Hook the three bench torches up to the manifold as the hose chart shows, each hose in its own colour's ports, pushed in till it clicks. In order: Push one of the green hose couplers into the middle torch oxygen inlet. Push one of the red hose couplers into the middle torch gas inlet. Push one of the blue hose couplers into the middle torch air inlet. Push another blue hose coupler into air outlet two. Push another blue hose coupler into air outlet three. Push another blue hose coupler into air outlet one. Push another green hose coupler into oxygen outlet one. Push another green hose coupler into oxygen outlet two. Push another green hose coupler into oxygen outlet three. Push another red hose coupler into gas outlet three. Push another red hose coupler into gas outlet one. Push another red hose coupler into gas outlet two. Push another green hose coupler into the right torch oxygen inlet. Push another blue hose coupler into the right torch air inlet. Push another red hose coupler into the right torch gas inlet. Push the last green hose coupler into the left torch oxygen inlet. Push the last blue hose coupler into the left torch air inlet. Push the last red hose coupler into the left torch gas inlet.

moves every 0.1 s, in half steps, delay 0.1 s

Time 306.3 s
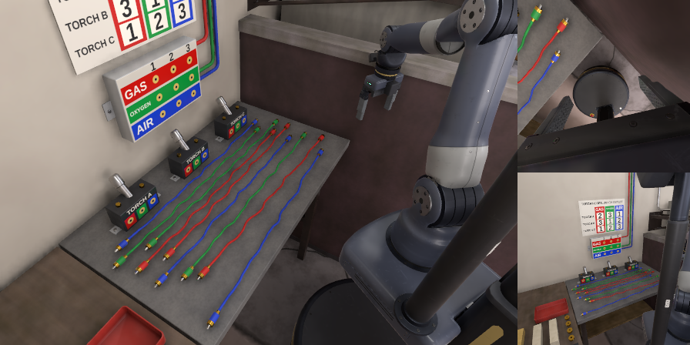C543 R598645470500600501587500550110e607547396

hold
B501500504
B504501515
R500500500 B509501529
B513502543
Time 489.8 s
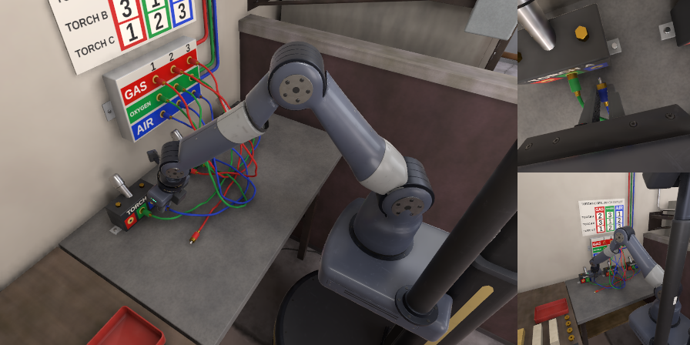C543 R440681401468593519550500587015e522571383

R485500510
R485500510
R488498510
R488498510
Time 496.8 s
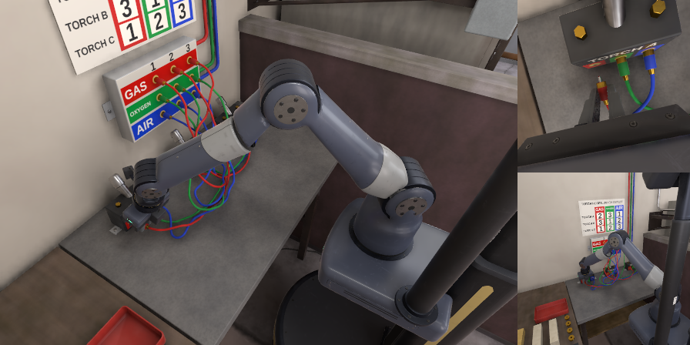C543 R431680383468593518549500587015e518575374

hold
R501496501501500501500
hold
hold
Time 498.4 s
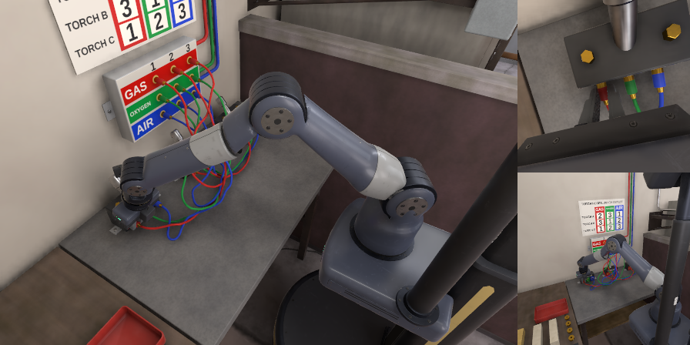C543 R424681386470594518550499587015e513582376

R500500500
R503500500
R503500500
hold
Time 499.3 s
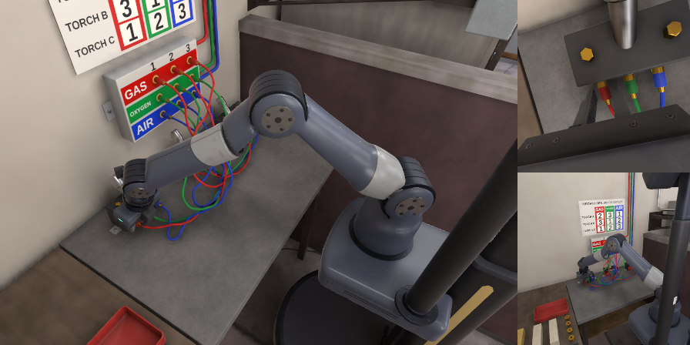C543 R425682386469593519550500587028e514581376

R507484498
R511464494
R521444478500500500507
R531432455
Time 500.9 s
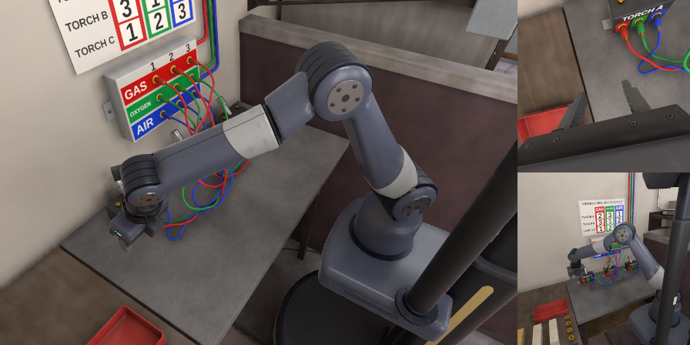C543 R441653355469594518550500587060e533563363

hold
hold
hold
hold
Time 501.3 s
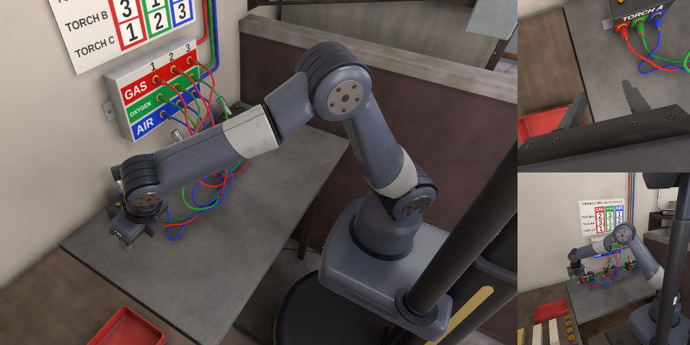C543 R441653355469594518550500587060e533563363

hold
hold
hold
hold
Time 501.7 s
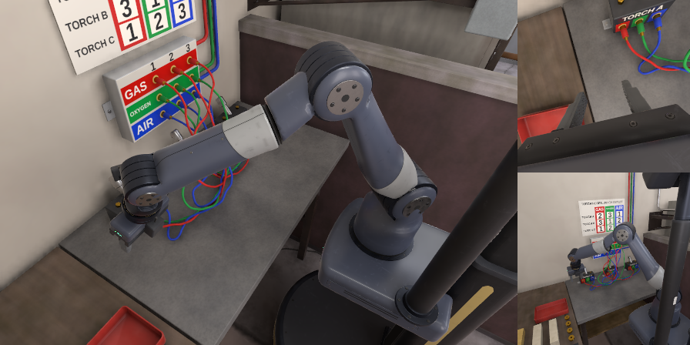C543 R441653355469594518550500587060e533563363

done
